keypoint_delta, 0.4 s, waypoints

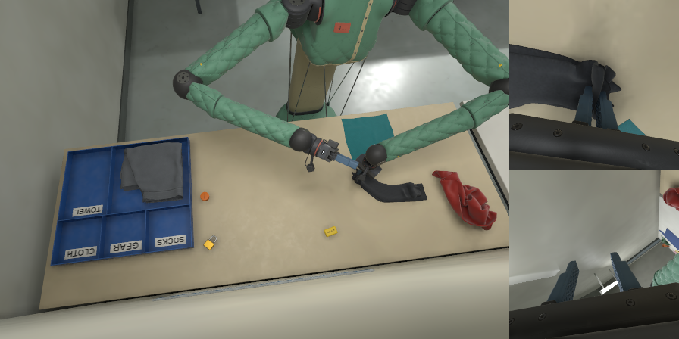R 323 856 361, 84 -10 -53, 38 82 44, 50. L 485 1221 464, 2 100 -3, -68 3 73, 8. Base. Camera 1237, -2 93 37, 100 2 0

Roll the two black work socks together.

R498512498496533482509490521 L500502499504500498498501505 B500501500
